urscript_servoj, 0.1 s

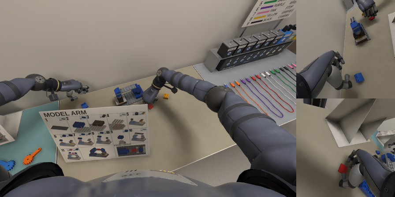R joints 60 7 -86 45 106 -75 -104, 500 -1 18, 0 0 -100, -69 73 0, 24, tips 16 20 107, 16 74 108, 6 44 74, -10 41 66, -21 39 59. L joints 65 72 -95 84 119 -33 -55, 508 404 94, 0 0 -100, -71 70 0, 22, tips 16 -21 106, 17 -73 108, 6 -44 74, -10 -40 66, -21 -39 60. Torso joints 834. Base. Head 2 57. Camera 120 2 691, 54 2 -84, 3 -100 0
servoj([1.0420, 0.1157, -1.4969, 0.7896, 1.8494, -1.3093, -1.8138]) # right
rq_move(191) # right
set_thumb([0.016, 0.020, 0.107]) # right
set_index([0.016, 0.074, 0.108]) # right
set_middle([0.006, 0.044, 0.074]) # right
set_ring([-0.010, 0.041, 0.066]) # right
set_little([-0.021, 0.039, 0.059]) # right
servoj([1.1326, 1.2601, -1.6501, 1.4714, 2.0804, -0.5780, -0.9680]) # left
rq_move(195) # left
set_thumb([0.016, -0.021, 0.106]) # left
set_index([0.017, -0.073, 0.108]) # left
set_middle([0.006, -0.044, 0.074]) # left
set_ring([-0.010, -0.040, 0.066]) # left
set_little([-0.021, -0.039, 0.060]) # left
set_torso([0.834])
set_base([0.000, 0.000, 0.0000])
set_head([0.0293, 0.9994])

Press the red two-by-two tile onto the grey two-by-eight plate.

servoj([1.0202, 0.0843, -1.4945, 0.7230, 1.8376, -1.3014, -1.8652]) # right
set_middle([0.006, 0.044, 0.075]) # right
rq_move(196) # left
set_thumb([0.017, -0.021, 0.107]) # left
set_little([-0.021, -0.040, 0.059]) # left
